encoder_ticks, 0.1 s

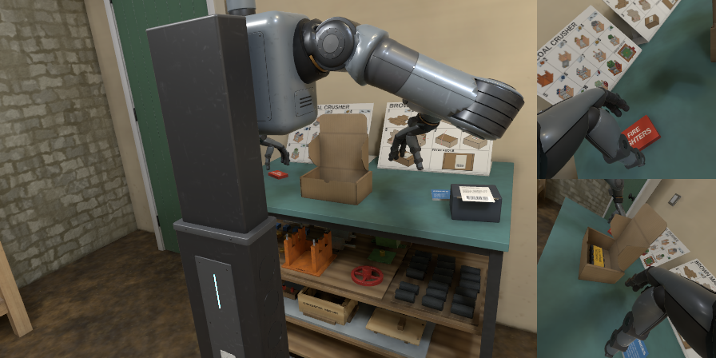R joints -6 64 -12 124 73 -53 -24, 465 -266 152, 4 3 -100, 61 79 5, 96, tips 16 -13 122, 29 105 124, 6 107 124, -18 107 121. L joints 20 40 -21 80 54 -51 -16, 630 315 58, 1 -1 -100, -89 46 -1, 78, tips 17 1 124, 28 -94 125, 6 -94 124, -17 -94 121. Torso joints 760. Base. Camera -665 -506 482, 79 53 -30, 53 -84 -10
1977,2775,1914,3457,2880,1448,1776,96,16,-13,122,29,105,124,6,107,124,-18,107,121,2274,2498,1805,2957,2660,1473,1867,78,17,1,124,28,-94,125,6,-94,124,-17,-94,121,760,0,0,2048

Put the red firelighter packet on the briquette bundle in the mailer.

1976,2775,1915,3458,2880,1448,1776,96,17,-13,122,29,106,123,6,106,124,-18,107,121,2283,2471,1790,2895,2664,1515,1831,78,17,1,124,28,-94,125,6,-94,124,-16,-94,121,760,0,0,2048
